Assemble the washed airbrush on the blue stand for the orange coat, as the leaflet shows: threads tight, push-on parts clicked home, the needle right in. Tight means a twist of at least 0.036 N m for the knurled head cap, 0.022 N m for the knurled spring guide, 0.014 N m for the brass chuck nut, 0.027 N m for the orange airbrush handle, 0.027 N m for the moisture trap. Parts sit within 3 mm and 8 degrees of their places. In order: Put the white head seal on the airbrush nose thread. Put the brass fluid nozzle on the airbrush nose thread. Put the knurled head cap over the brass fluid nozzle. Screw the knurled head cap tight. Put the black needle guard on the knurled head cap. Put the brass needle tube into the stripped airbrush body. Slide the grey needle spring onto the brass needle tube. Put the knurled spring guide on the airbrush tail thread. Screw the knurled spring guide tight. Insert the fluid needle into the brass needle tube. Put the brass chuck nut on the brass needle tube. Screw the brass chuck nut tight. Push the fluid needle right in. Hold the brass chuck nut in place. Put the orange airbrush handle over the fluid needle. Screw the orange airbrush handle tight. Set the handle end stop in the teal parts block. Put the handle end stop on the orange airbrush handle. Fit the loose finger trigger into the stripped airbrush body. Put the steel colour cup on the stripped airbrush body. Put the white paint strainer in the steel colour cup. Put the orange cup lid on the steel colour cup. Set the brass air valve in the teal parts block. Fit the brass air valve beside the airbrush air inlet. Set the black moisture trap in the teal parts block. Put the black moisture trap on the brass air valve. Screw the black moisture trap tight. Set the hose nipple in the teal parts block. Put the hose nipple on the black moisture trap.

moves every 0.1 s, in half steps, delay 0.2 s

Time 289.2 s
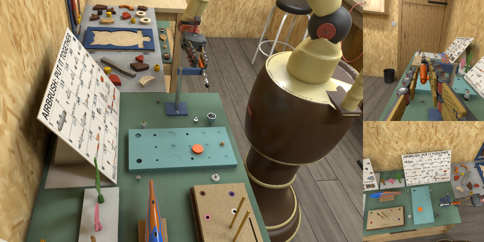C543 R531637476513500401405473488022e557540524

R504498497484498619500
R503498499486498619500
R501498498487500618500
R501496498485500617500
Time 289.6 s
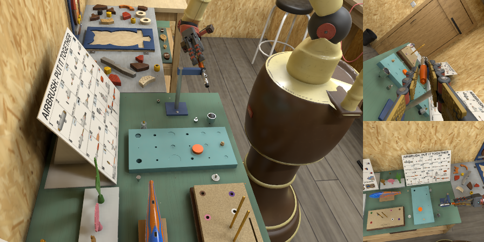C543 R531637476513500401456411494022e559541523

R502498496485500617500
R501498498485500617500
R501496498485500617500
R503496499487500618500
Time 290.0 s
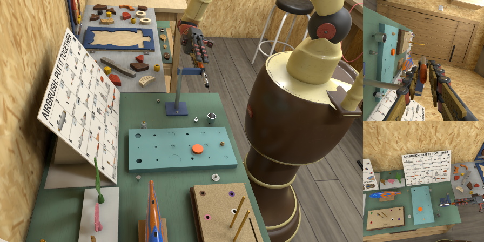C543 R531637476513500401535406505022e560542522

R504496497486500619500
R504496497484500619500
R501496498486500610489
R501498498491500571500
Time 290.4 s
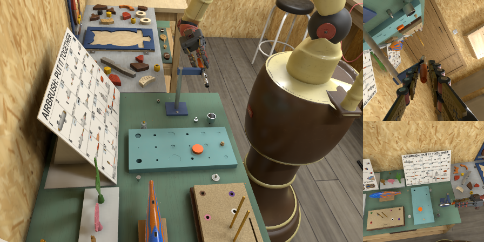C543 R531637476513500401592463512022e563543520

R503498499497500530500
hold
hold
R504496497501500498495
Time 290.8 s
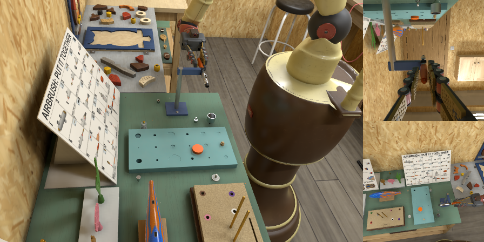C543 R531637476513500401599505513019e564544520

hold
R503498499500500500500
hold
hold
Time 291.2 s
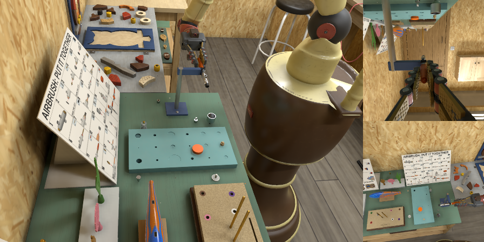C543 R531637476513500401599504513013e564544520

R502498496506500454500
R502498496512500408500
R502498496514500385500
R504498497515500383500
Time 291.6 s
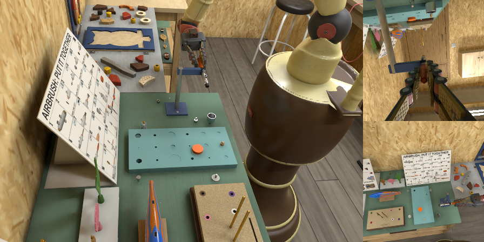C543 R531637476513500401598485513013e564544520

R504496497515500383500
R504496497515500383500
R504496497515500383500
R504496497515500383500
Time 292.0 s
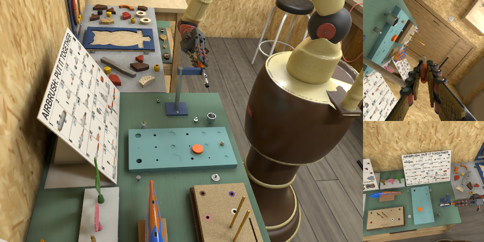C543 R531637476513500401555417507013e562542521

R504496497515500383500
R504496497515500383500
R504496497515500383500
R504494497515500383500
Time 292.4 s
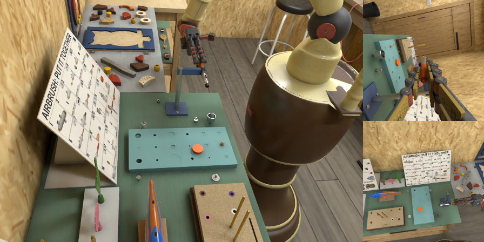C543 R531637476513500401477403497013e560541522

R504494497515500383500
R504494497513500382500
R504494497513500382500
R502494496515502383500
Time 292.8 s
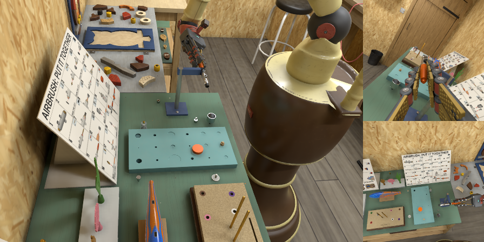C543 R531637476513501401414451488013e558540523

R501494498515500383500
R501494498515500383500
R501494498513500382500
R501494498515502383500
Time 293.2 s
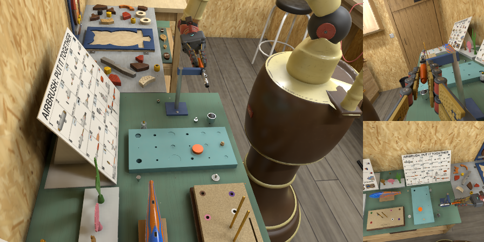C543 R531637476513501401403521487013e556539524

R501496498515502383500
R501496498515502383500
R501496498515500383500
R501496498516500381500
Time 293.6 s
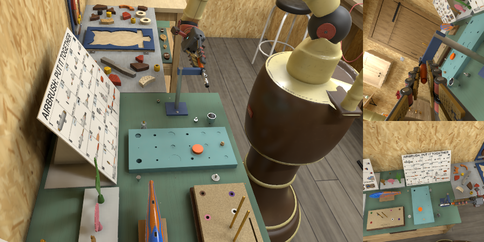C543 R531637476513500401459591495013e555539525

R501496498516500381500
R501496498515502383500
R501496498515502383500
R501496498514500390514
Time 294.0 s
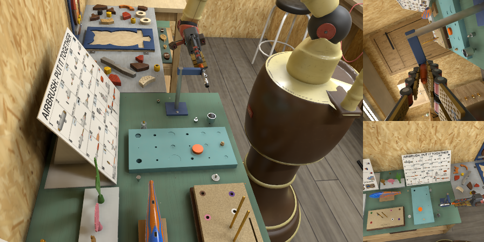C543 R531637476514500401530595504013e554538525

R501496498509500429509
R503496499505500471500
hold
hold
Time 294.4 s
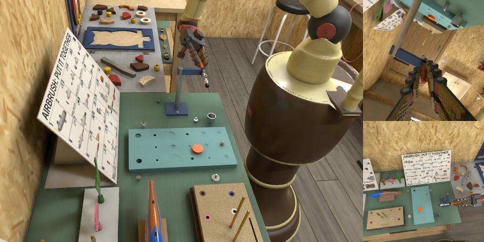C543 R531637476513500401585551511013e553538526

hold
R502498496498500508500
R501498498494500546500
R503498499490500588500
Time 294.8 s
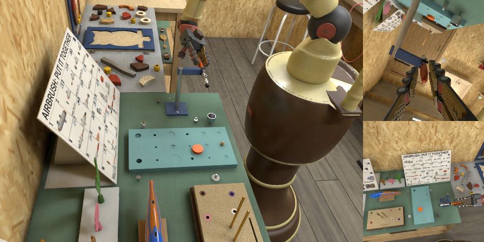C543 R531636476513500401585551511023e553538526

R503496499487500613500
R504496497485500617500
R504496497485500617500
R503498499485500617500
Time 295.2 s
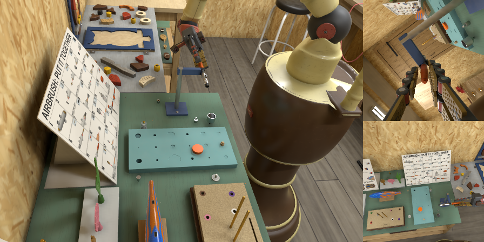C543 R531636476513500401541591506022e554538526

R503498499484500619500
R504498497484498619500
R503496499487500618500
R504496497487500618500
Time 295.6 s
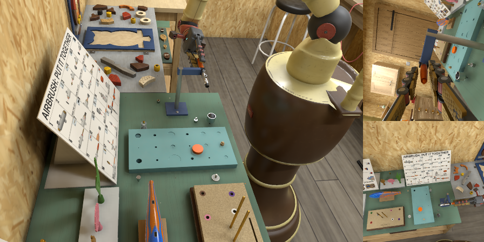C543 R531637476513500401462592495022e555539525

R503498499485500617500
R504498497485500617500
R503498499485500617500
R503496499486500619500
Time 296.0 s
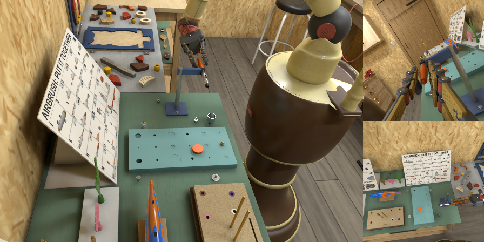C543 R531636476513500401407534488022e556539524

R503498499486500619500
R501498498485500617500
R502498496485498617500
R502498496485498617500
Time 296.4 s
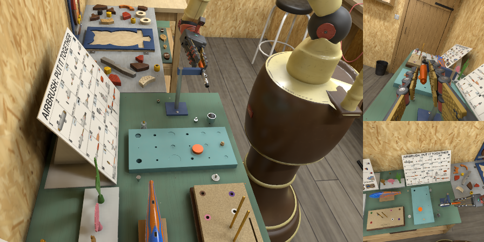C543 R531636476513500401412453489022e558540524

R501496498487500618500
R503498499485500617500
R503496499484500619500
R502498496484500619500
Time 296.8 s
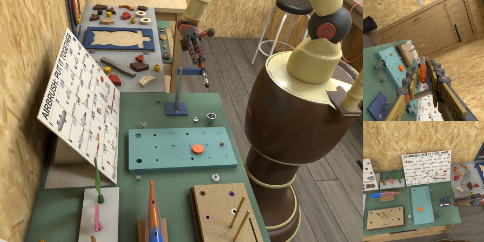C543 R531637476513500401474403496022e559541523

R501498498487500618500
R501498498487500618500
R503496499485500617500
R504496497485500617500
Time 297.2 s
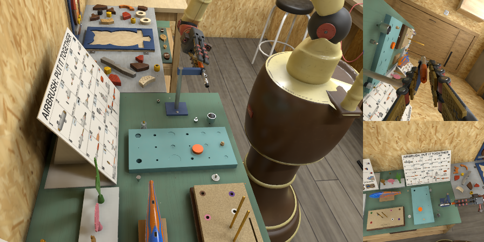C543 R531637476513500401554416507022e561542521

R501496498485500617500
R501496498486500610488
R503496499490500573500
R504498497497500530500
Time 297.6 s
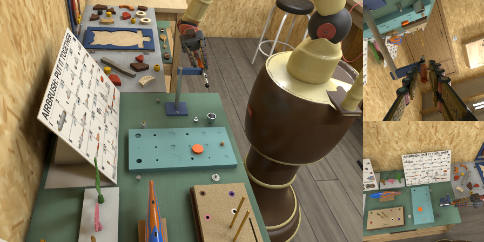C543 R531637476513500401598482513022e563543520

hold
hold
hold
hold
